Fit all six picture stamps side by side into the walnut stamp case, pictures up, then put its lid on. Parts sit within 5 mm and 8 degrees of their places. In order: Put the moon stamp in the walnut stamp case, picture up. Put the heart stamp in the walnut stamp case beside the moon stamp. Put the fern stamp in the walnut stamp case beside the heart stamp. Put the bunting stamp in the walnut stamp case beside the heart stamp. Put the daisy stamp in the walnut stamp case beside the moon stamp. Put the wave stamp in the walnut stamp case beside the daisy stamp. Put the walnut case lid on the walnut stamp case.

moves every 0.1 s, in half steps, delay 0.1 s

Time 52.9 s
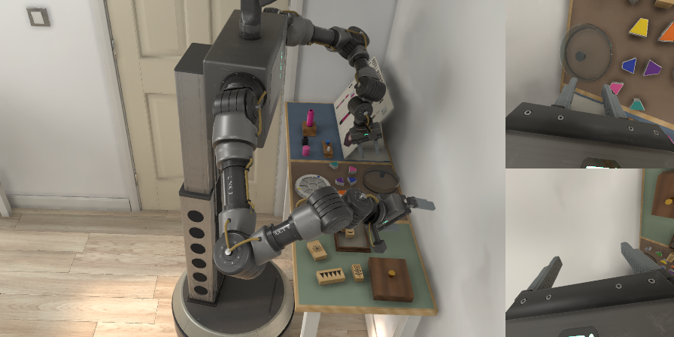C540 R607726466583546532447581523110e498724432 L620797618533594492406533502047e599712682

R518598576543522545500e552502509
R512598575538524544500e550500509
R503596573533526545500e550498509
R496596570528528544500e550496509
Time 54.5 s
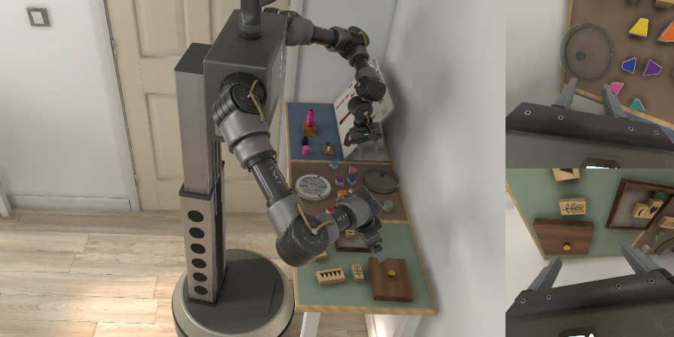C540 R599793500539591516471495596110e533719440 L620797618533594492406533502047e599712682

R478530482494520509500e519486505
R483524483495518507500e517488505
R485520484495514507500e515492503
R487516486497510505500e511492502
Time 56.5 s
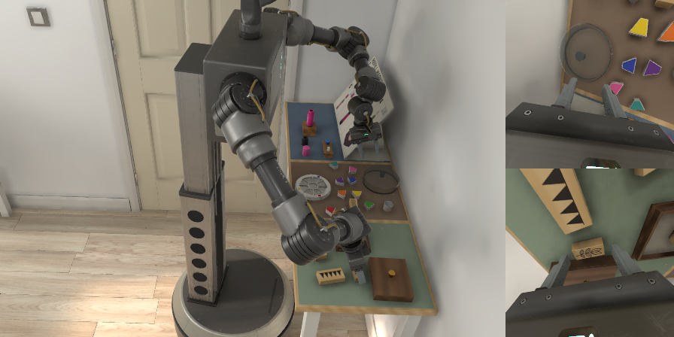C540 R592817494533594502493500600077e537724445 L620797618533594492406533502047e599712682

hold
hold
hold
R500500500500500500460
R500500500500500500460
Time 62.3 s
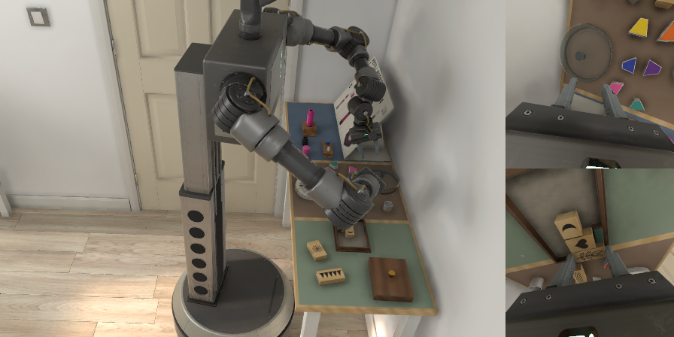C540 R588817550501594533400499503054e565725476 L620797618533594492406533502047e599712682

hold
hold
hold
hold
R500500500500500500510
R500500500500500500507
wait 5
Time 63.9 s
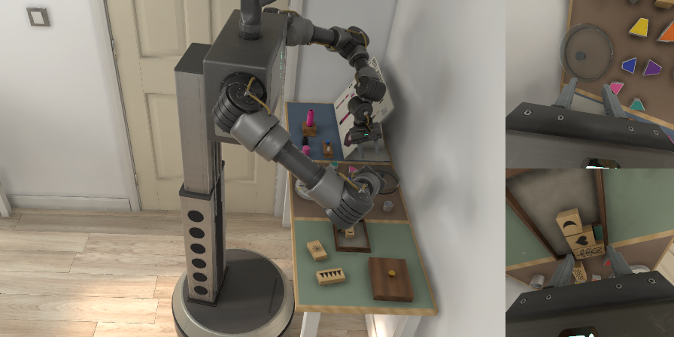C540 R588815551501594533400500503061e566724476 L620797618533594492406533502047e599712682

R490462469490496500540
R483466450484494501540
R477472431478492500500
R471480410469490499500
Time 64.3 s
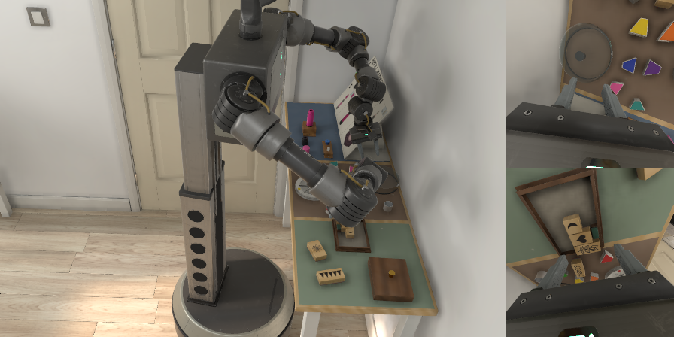C540 R586807545500596527400500501094e567718472 L620797618533594492406533502047e599712682

R466488394465488498500e507460480
R463492385461486499500
R462492383461486499500e510454488
R462496383461486497500e511456492
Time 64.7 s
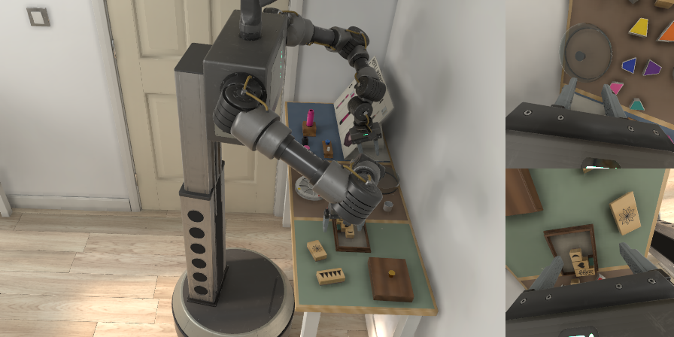C540 R580804525501600504400501493105e568711467 L620797618533594492406533502047e599712682

R464500382463488497500e511456496
R466504394467490498500e507470495
R473504405473490497500e499484492
R477508429479492498500
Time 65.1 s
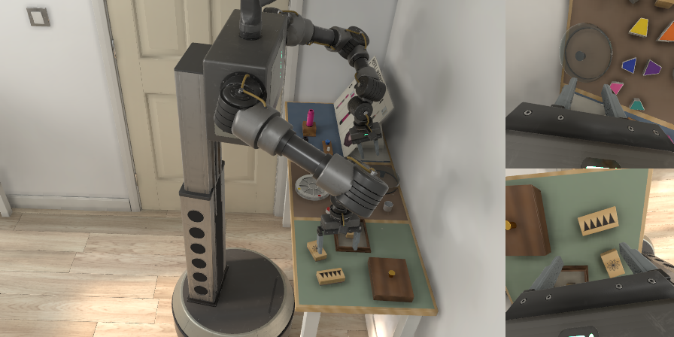C540 R573804502504598480401501484105e569702465 L620797618533594492406533502047e599712682

R482510448486496499500
R489506472492498499500
R496502487
hold
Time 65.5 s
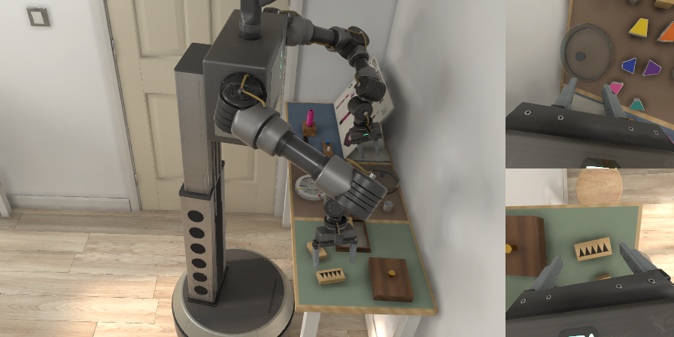C540 R569805490506595470402500481105e568703463 L620797618533594492406533502047e599712682

hold
R498510500
R498520500
R498532500
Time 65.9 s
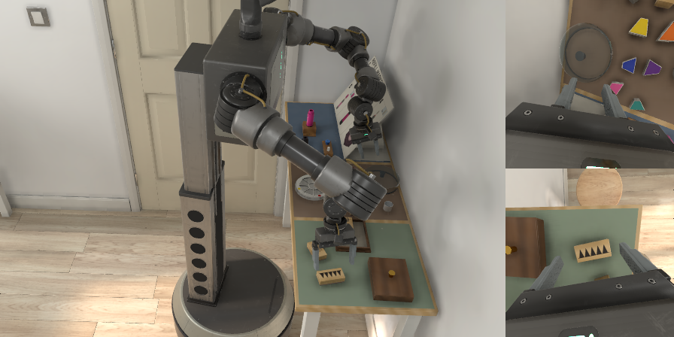C540 R569806490506595469402500480105e567703463 L620797618533594492406533502047e599712682

R498538500
R496542503
R498542502
R498532502
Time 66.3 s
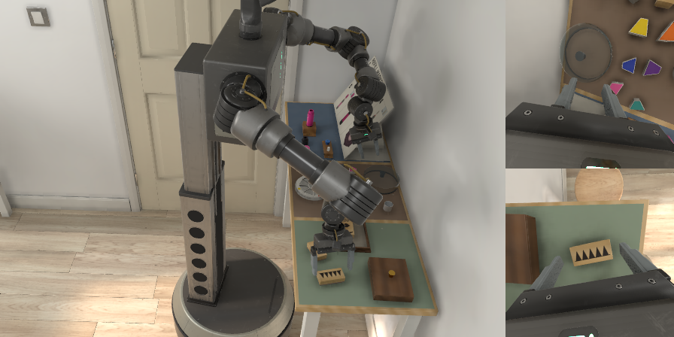C540 R569813490506595469402500480105e566709464 L620797618533594492406533502047e599712682

R500522500
R500510500
hold
hold
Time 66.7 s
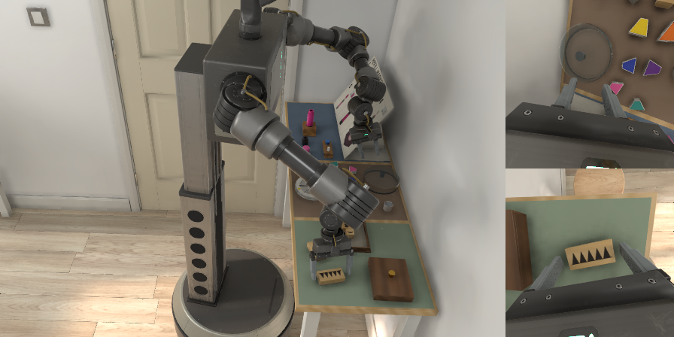C540 R569818490506595469402500480105e565712465 L620797618533594492406533502047e599712682

R500500500
hold
R500500500500500500460
R500500500500500500460
R500500500500500500460
R500500500500500500460
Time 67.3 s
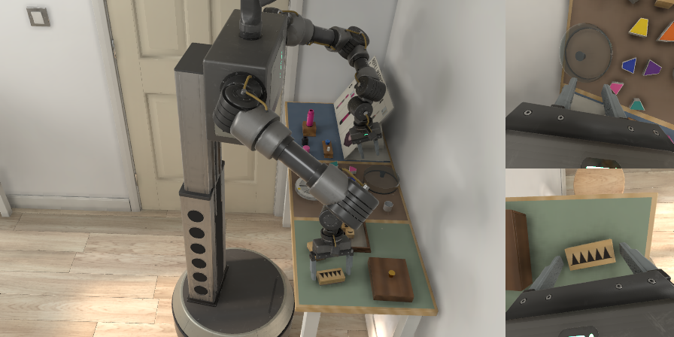C540 R569818490506595469402500480102e565713465 L620797618533594492406533502047e599712682

R498500500500500500460
R498500500500500500490
R500492502500500500490
R502480502500498500490
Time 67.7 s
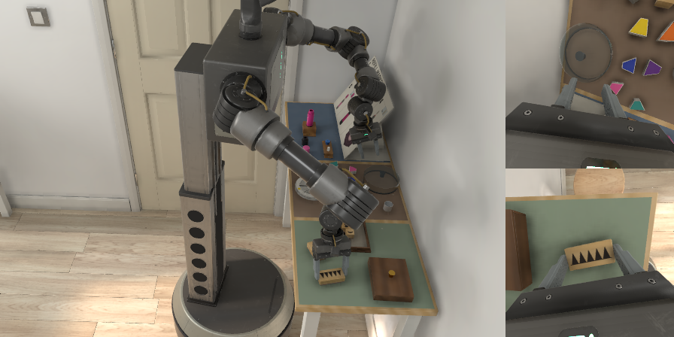C540 R569818490506595469402500480082e565713465 L620797618533594492406533502047e599712682

R505468507500494500500
R508466513500490500500e518472507
R514464522500484500500
R520464529500476500500
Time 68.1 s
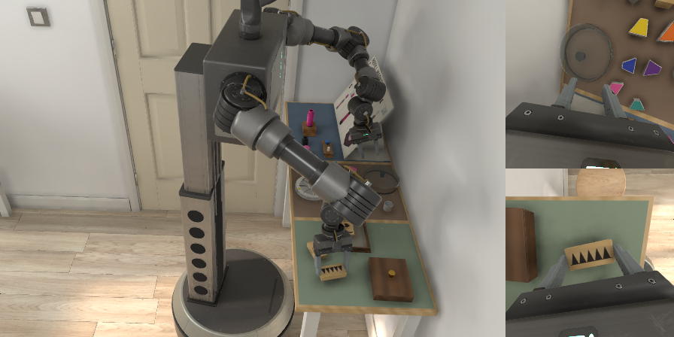C540 R570813492508595470403500477082e567709465 L620797618533594492406533502047e599712682

R525470538500470500500
R528482544500464500500
R531492547500460500500
R532496551500458500500
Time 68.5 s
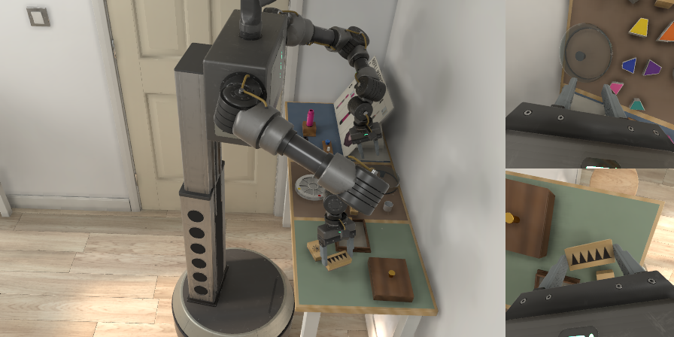C540 R575807500514595473411500454082e572705472 L620797618533594492406533502047e599712682

R534496551500458500500
R532496551500460500500
R532496551500460498500
R532496551500458498500e516492530
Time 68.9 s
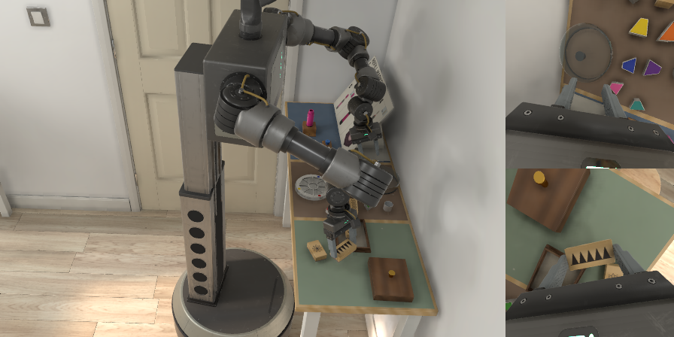C540 R581807510521595478428500431082e576705478 L620797618533594492406533502047e599712682

R532496551500458500500e515490524
R532496551500458500500e514488522
R532498551502460500500
R532498553502460500500
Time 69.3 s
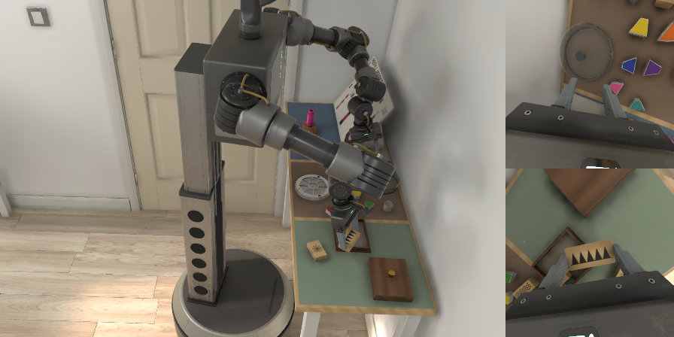C540 R587806520527595484448500414082e578703482 L620797618533594492406533502047e599712682

R533502557500458500500
R535506559500458500500
R533508559502462500500
R530508553502468500500
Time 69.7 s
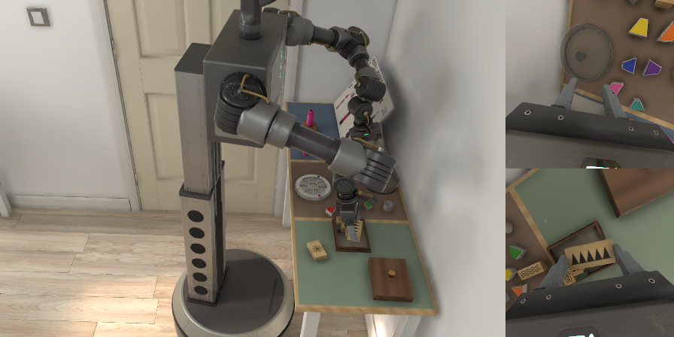C540 R594807531530595492475500403082e580703487 L620797618533594492406533502047e599712682

R524508544500474500500
R521508535500480500500
R514506522502488500500
R506502509
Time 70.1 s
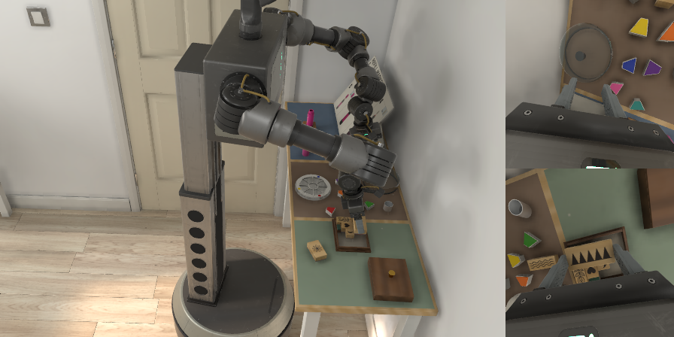C540 R600809541531595499496500400082e581703493 L620797618533594492406533502047e599712682

hold
R498498500500500500500
hold
R500500500
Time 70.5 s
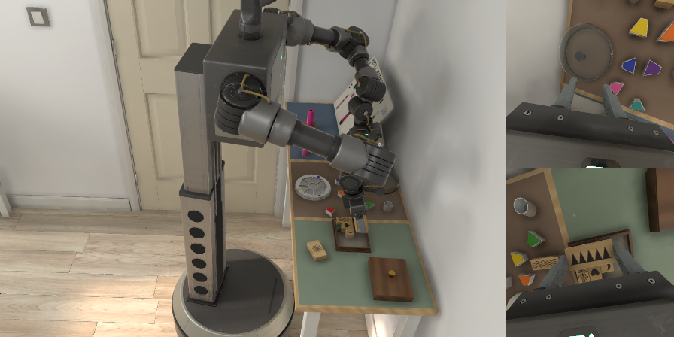C540 R600809542531595500497501400082e581704493 L620797618533594492406533502047e599712682

R500504500500500498500
R498510498
R498512498500500498500
R498512498
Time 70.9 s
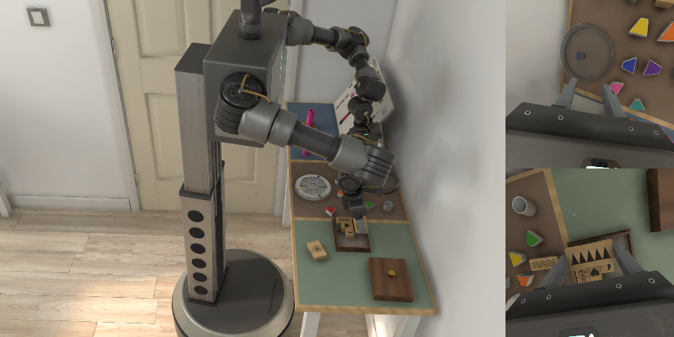C540 R600810542532595499497500400082e581704493 L620797618533594492406533502047e599712682

R500512500
R500512500
R500510500
R500510500
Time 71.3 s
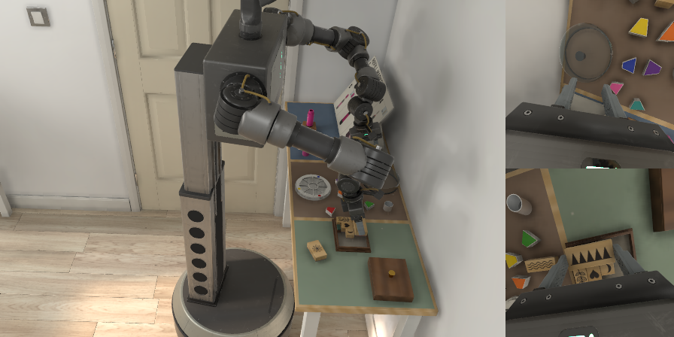C540 R600813542532595499497500400082e580706493 L620797618533594492406533502047e599712682

R500512500
R498512500e493518497
R498512500e491522494
R500510502e488524492
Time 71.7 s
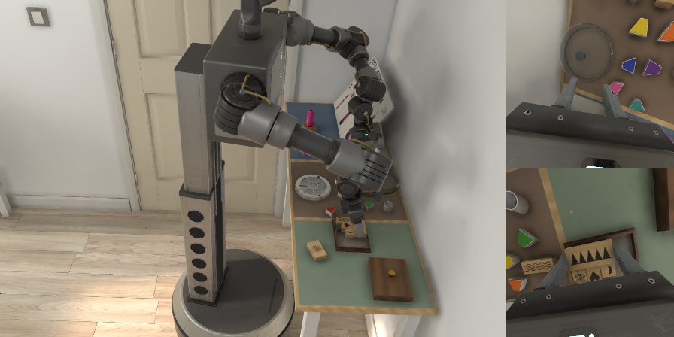C540 R600816542532595499497500400082e579710493 L620797618533594492406533502047e599712682

R500510502e491520494
Re493514495
hold
hold
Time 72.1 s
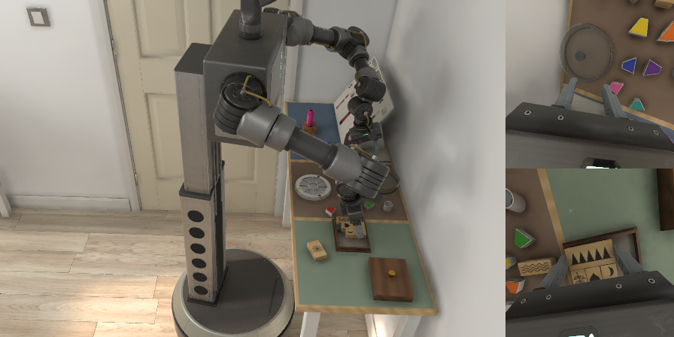C540 R600817542532595499497500400082e578713492 L620797618533594492406533502047e599712682

hold
R500500500500500500510
R500500500500500500507
hold
R498500500
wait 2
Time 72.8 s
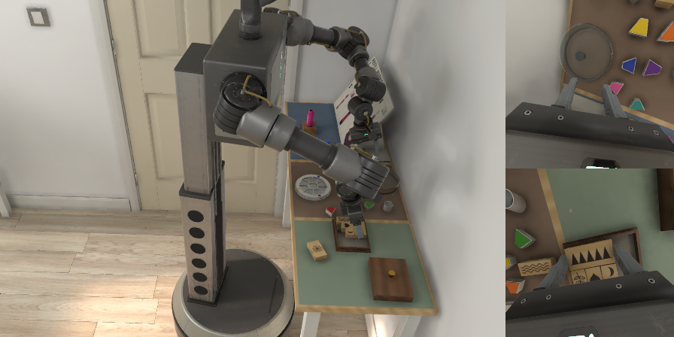C540 R600817542532595499497500400089e578713492 L620797618533594492406533502047e599712682

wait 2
R500496500
R500490500
R500480500
R500472498
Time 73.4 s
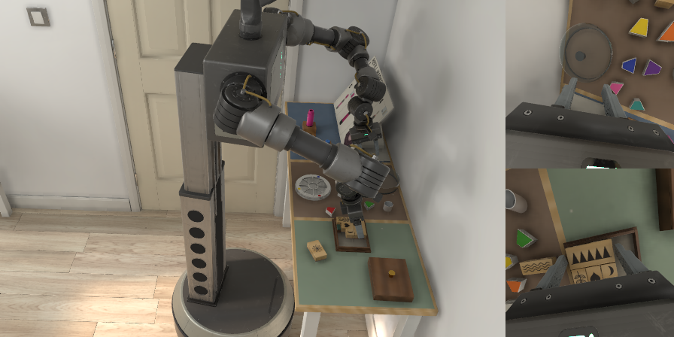C540 R600816542532595499497500400089e578712492 L620797618533594492406533502047e599712682

R493466495500498500503
R481464487500494500500
R465464478500490500500
R450470469500484500500
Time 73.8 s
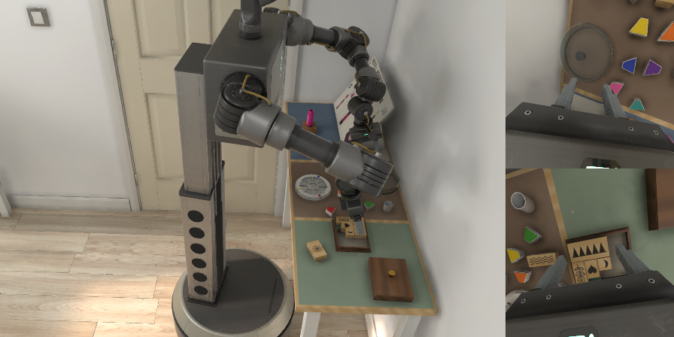C540 R597809540532595500499500400092e579708489 L620797618533594492406533502047e599712682

R433476457500480500500
R417484448498476502500
R408490442498474502500
R404498440500472502500e435520400
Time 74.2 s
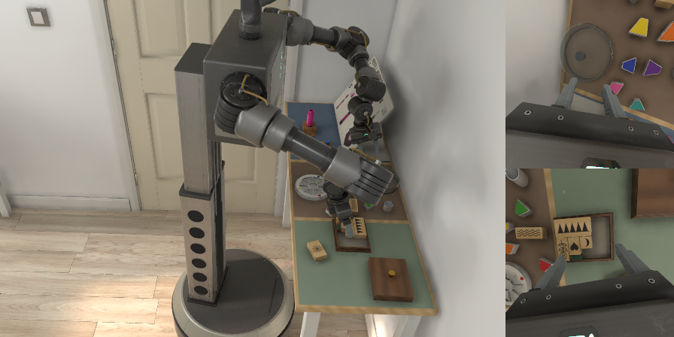C540 R583804531531595504514500401092e575705477 L620797618533594492406533502047e599712682

R408502444500474502500e424528398
R420506450500480502500e416534408
R438506461500484502500e421530425
R454506472500488500500e433524443
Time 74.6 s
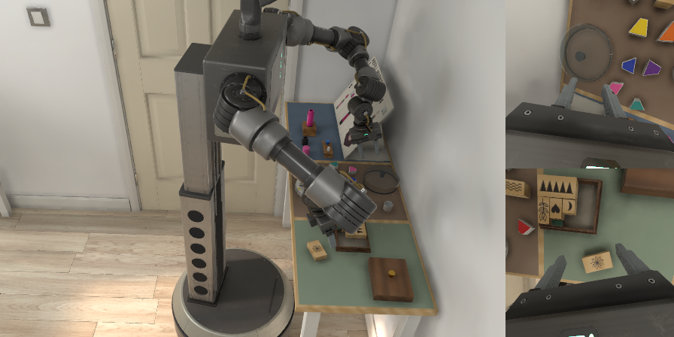C540 R566805520529595509530500405092e562709458 L620797618533594492406533502047e599712682

R470506481e455514464
R488502492500498500500e479506484
Re495502497
hold
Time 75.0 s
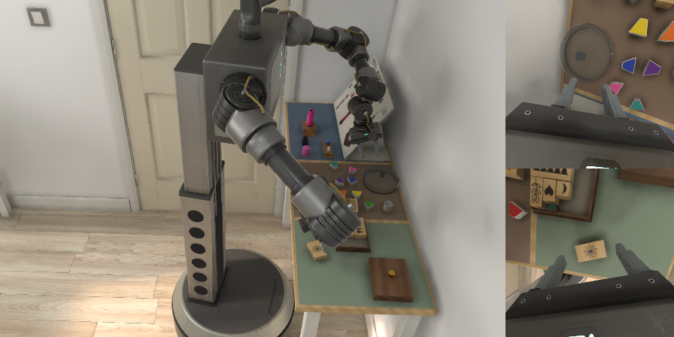C540 R561805517529595510534500406092e552712450 L620797618533594492406533502047e599712682

hold
R498510500
R498522500
R498532498
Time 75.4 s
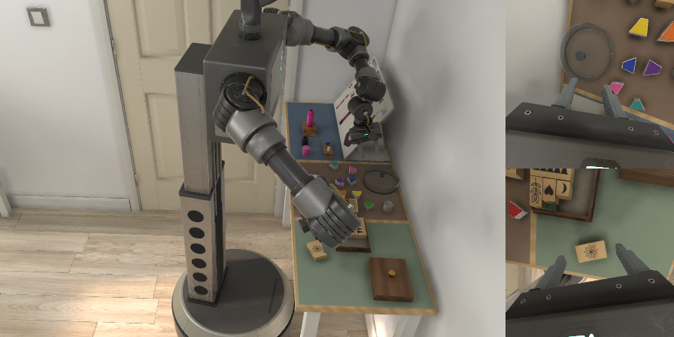C540 R561807517529595510534500406092e552713450 L620797618533594492406533502047e599712682

R498538500
R498542500
R498540500
R498530500
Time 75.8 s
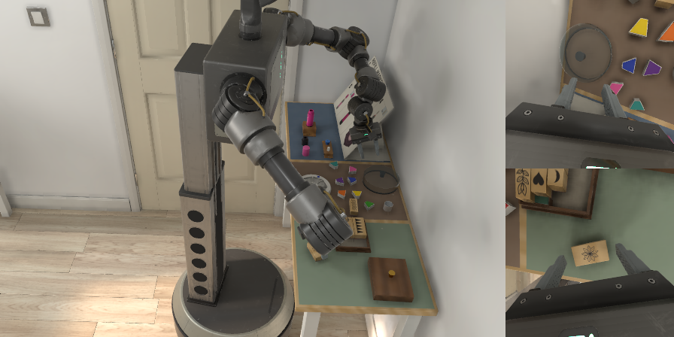C540 R561815517528595510534500406092e548719450 L620797618533594492406533502047e599712682

R500520500500502500500
R500510500
R500504502
hold
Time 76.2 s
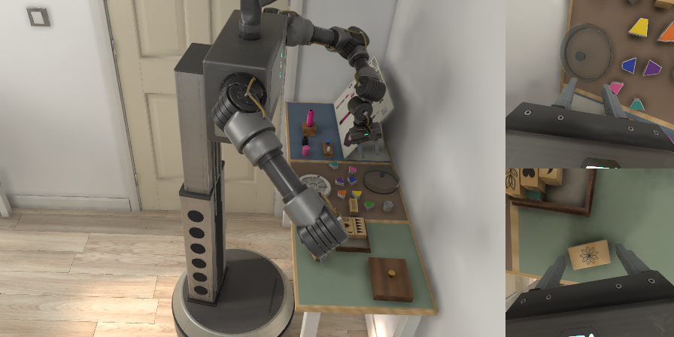C540 R561818517528595510533500406092e546722450 L620797618533594492406533502047e599712682

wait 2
R500498500500500500460
R500500500500500500460
R500500500500500500460
R500500500500500500460
R500498500500500500460
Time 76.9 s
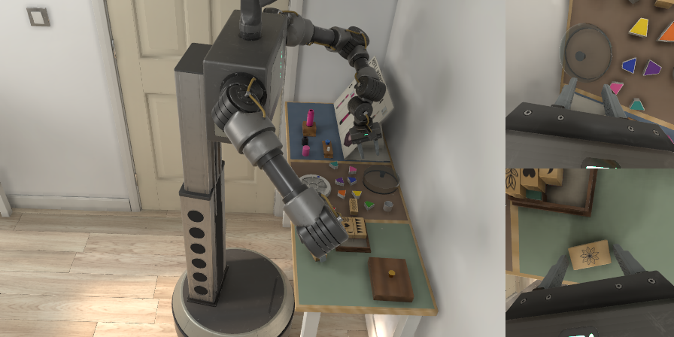C540 R561819517528595510533500406069e546722450 L620797618533594492406533502047e599712682

R500500500500500500490
R500492500500498500490
R502480502500498500490
R506470501500496500500
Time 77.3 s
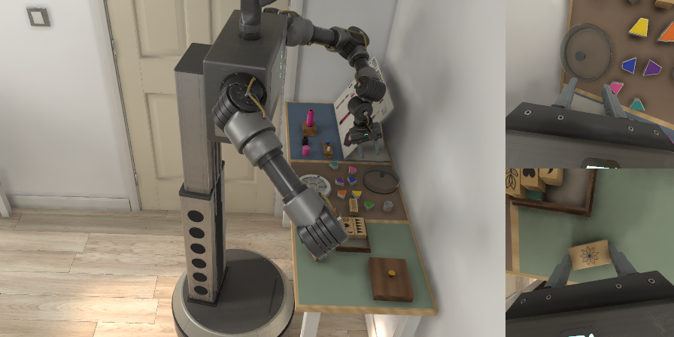C540 R560818517528595510534500406068e546722450 L620797618533594492406533502047e599712682

R511466502500490500500e520468498
R517464505500482500500
R524464508500476500500
R528472509500470502500
